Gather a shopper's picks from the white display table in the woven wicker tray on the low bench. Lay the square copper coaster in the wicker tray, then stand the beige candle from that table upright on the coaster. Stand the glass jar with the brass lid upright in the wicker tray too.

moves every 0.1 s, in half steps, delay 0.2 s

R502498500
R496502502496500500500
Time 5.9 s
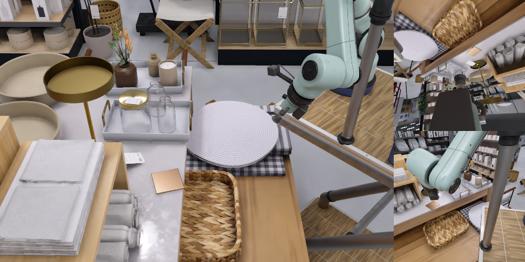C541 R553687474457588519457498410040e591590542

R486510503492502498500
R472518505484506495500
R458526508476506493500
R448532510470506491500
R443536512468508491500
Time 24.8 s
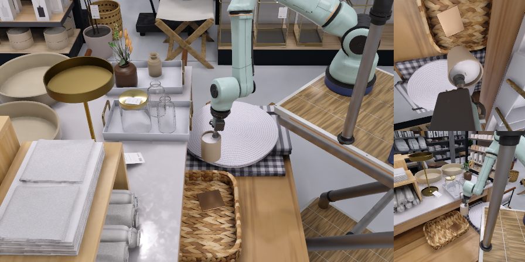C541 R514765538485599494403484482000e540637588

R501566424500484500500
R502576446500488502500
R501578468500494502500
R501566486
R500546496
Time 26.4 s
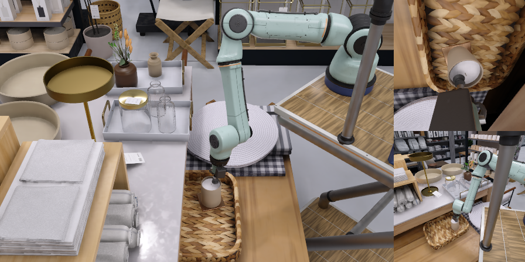C541 R514795517486599492406484468040e531668575

hold
hold
R502482500498500504500
R502460500494500508500
R500436502491500514500
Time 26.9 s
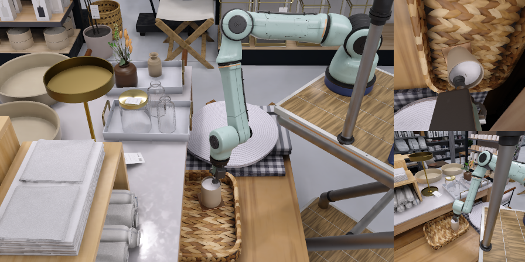C541 R514795517486599491407484468040e531667576

R496416506489502518500e512454557
R494404510489502518500e516442557
R490398512489504516500
R483398517491506514500
R479400521493506512500
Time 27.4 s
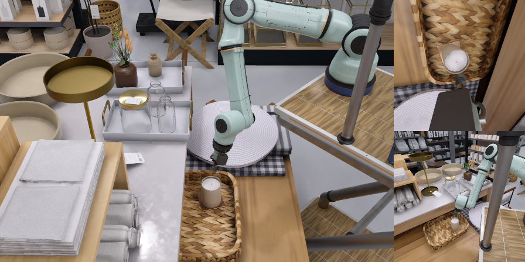C541 R512775519472595483409468471040e535654591

R479400523494506510500
R481400521496506508500
R483400521498506504500
R483400521498506502500e552400494
R477402523498508502500
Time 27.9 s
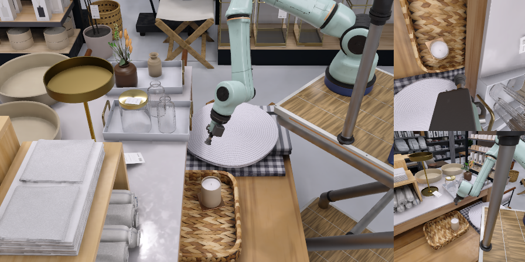C541 R506747525462590480411459479040e545632599

R465408529500510500500
R451418534502510498500
R440426536502512498500
R430436539500512500500
R422446541500514500500
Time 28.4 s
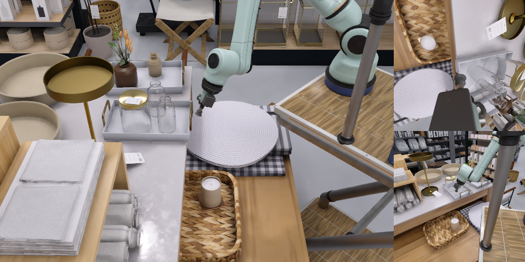C541 R496723533461591483410459487040e560608590

R416458542502514500500
R416466542502514498500
R414474544502512496500
R410478542502512494500e458556542
R409490532505510488500e447576532
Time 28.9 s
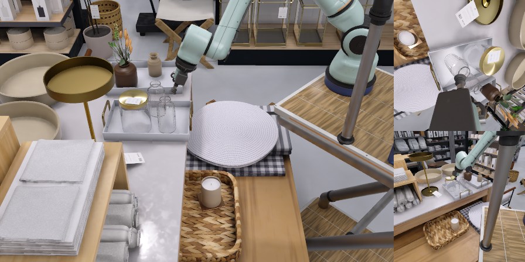C541 R474711545460591488409460498040e558610590

R411504522505508482500
R417516513505506478500
R430520505507504476500
R450516500505502480500
R470510501503502486500
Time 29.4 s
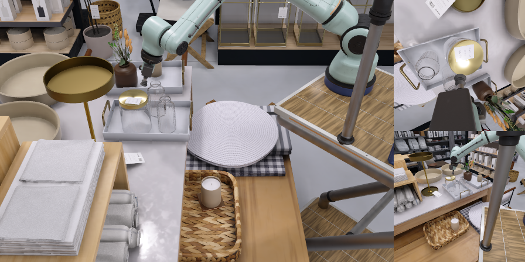C541 R449712551475597494403475503040e542634591

R486502501502500494500
hold
hold
hold
hold
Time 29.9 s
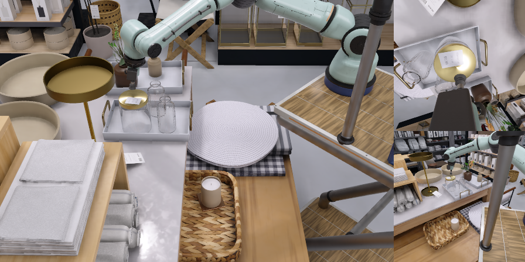C541 R443714552483599496401484503040e538642586

hold
R504496500
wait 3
R500510498500500500460
R498522498
R498528498
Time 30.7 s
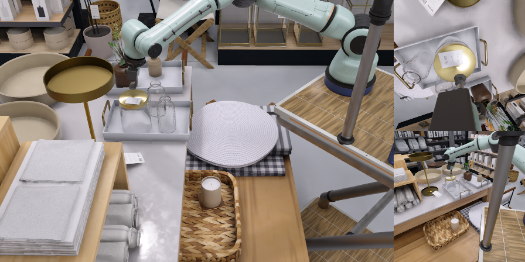C541 R443714552483599496401483503040e538642586

R500526498
R502524498
R502518498
R502510500
hold
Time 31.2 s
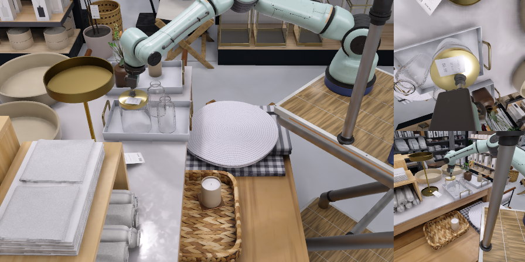C541 R442722551483599496401483503000e536646585

hold
R502488500
R502470500
R502442500
R502420500
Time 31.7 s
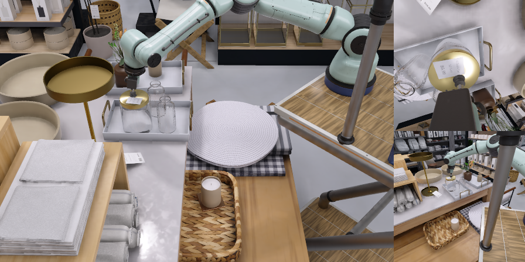C541 R443721551484599497401484503000e537645585

R502406498e514466501
R502400498
R502410500
R502424498
R502444498
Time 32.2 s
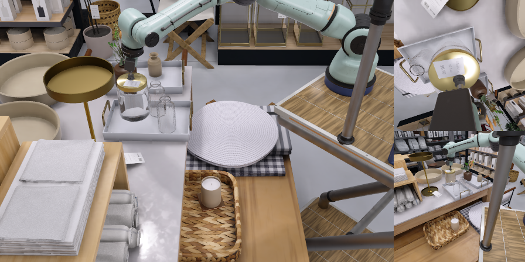C541 R443700551483599497401483503000e540636584

R502460500
R502480500
hold
hold
hold
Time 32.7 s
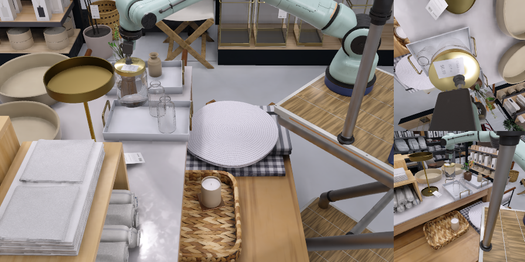C541 R443690551483599497401484503000e541634583

hold
R500496498
hold
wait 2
R504476498
R508458494
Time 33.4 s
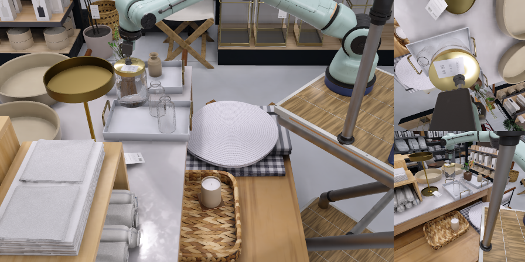C541 R442690551483599497401484503000e541634583

R525444481500496502500
R543446468500494500500
R564462453500492500500e533446515
R579484441500488500500
R587494436500486498500
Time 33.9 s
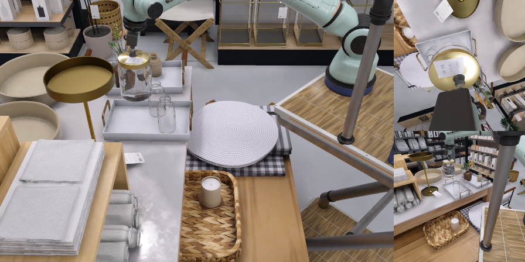C541 R451679545483599496401483499000e547624584

R587496436500486498500
R587496436498486500500
R587498434498484498500
R587498434500482498500e528466493
R587498434500482500500e526470491
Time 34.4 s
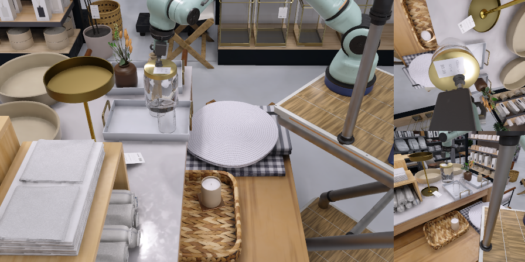C541 R474679527485599494402484486000e557610584

R587498436500484500500
R585500436500482498500
R583508433500482498500
R581520433500482498500
R571538435500482500500
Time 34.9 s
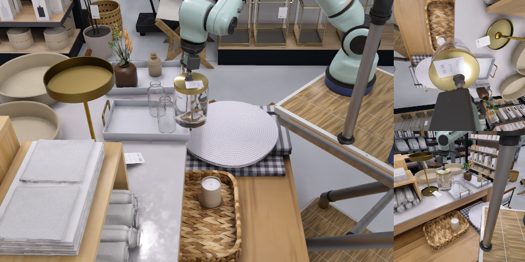C541 R497681509487599492406485469000e564602580

R561554437500484500500e485512471
R546570444500486500500
R530582453500488498500
R516590461500492500500
R507596466500494500500
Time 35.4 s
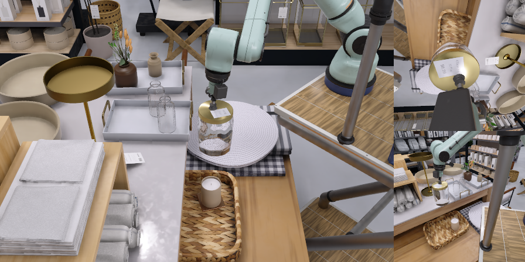C541 R512698493489599491411486456000e560606571

R501598470
R499598472500496500500
R499598472e460562460
R497598472500496500500
R497598472
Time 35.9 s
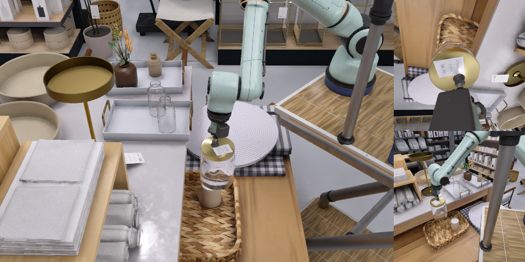C541 R512727485489599491413486452000e549621559

R497596472498496500500
R499598474
R497598476500498500500
R495598480e480580463
R491598486e481582469
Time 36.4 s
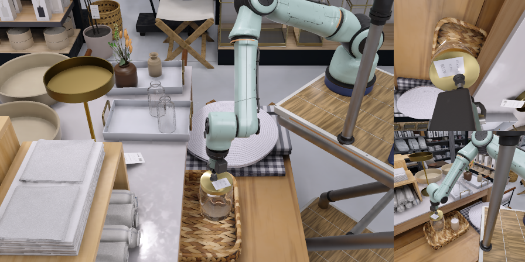C541 R511755477490599490415487450000e542641547

R488594491e485578471
R488584495e489572478
R490564498e493556486
R494544500e496540490
R498530502e498528494
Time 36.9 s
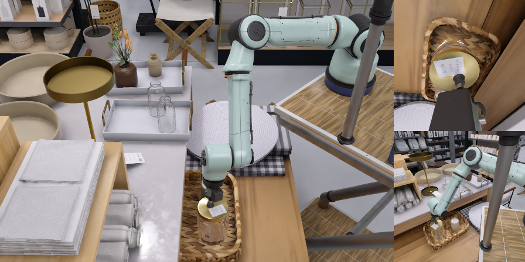C541 R508780475490599490415487449000e538661540

R500522500
R500508500
hold
hold
R500508500500500500530
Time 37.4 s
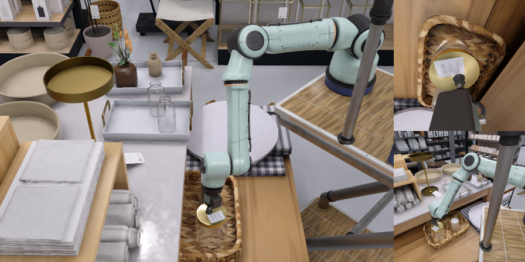C541 R508785475490599490415487450000e538665539

hold
hold
hold
R502500502
hold
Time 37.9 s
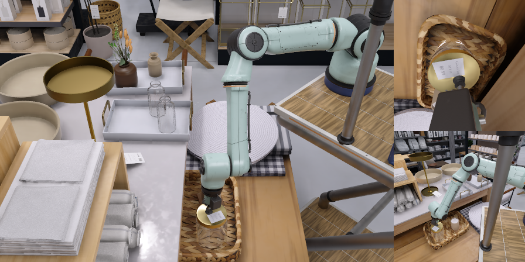C541 R508786475490599490415487450040e537666539

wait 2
R504480502498500504500
R506458502494500506500
R508430500490500510500
R510408500487500513500e513414523
R510402500487498513500e513416533
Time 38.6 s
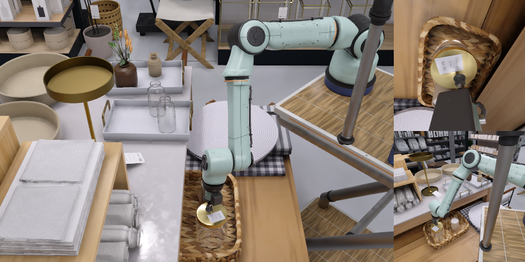C541 R508777475486598486415481450040e539656540

R510408500488498511500e510430538
R508430498490500510500
R506454500494500506500
R504476500
R502492500498500502500
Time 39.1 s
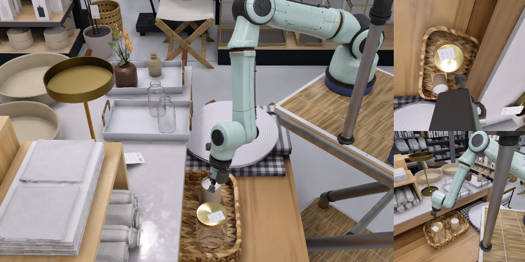C541 R510757475476594477418468452040e541640548

hold
hold
R502498500
hold
hold
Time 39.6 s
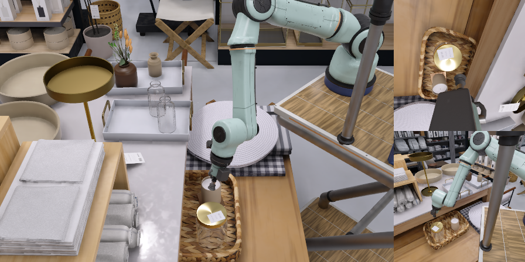C541 R510756475476594476419466453040e541639549

hold
hold
hold
hold
hold
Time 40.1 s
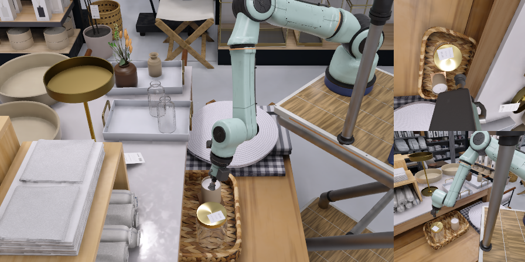C541 R510756475476594476419467453040e541639549

done
